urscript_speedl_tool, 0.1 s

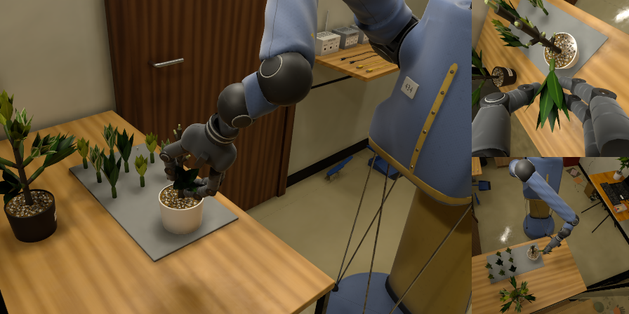R -88 556 793, -41 85 34, 86 48 -18, 26, tips 0 -27 176, 15 23 177, -15 21 177. Base. Camera 772, 2 53 85, 100 -4 0

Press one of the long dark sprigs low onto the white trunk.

speedl(in_tool([0.003, 0.003, 0.001, 0.00, 0.00, 0.00]), a=5)
rq_move(238)
set_thumb([0.000, 0.000, 0.000])
set_index([0.000, 0.000, 0.000])
set_middle([0.000, 0.000, 0.000])
set_base([0.000, 0.000, 0.00])
